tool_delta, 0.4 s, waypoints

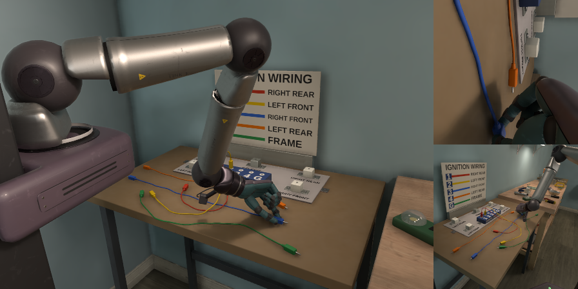R 138 489 773, 61 67 -42, 56 0 83, 3, tips 15 32 124, 17 56 125, 7 44 71, -10 40 63, -21 39 57. Base. Camera 503, -2 33 94, 100 5 0

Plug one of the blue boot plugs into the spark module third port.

R488501487499503501497t501509498i501491497m500500495r500500495l500500496 B500500500
